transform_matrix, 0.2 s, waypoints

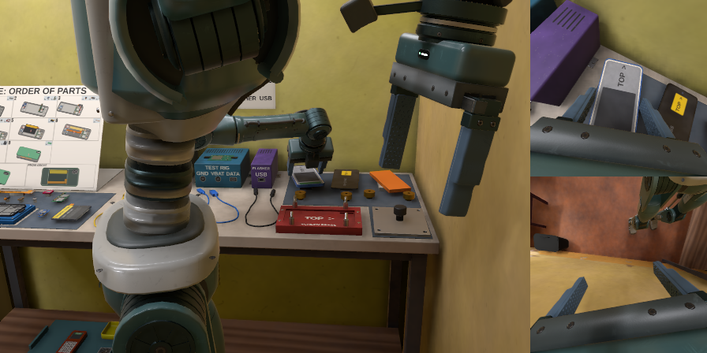R 224 -330 337, -17 2 -98, -1 100 2, 110. L 365 577 39, 4 64 -77, 100 -7 0, 74. Base. Camera 1 -751 500, 18 93 -33, 98 -20 -3
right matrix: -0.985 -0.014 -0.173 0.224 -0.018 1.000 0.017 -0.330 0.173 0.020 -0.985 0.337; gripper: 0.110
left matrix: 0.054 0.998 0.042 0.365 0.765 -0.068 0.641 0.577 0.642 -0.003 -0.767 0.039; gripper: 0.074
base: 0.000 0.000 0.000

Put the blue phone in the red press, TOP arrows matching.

right matrix: -0.985 -0.014 -0.172 0.223 -0.018 1.000 0.018 -0.331 0.172 0.020 -0.985 0.337
left matrix: 0.186 0.971 0.152 0.362 0.744 -0.240 0.624 0.552 0.642 -0.003 -0.767 0.056; gripper: 0.068
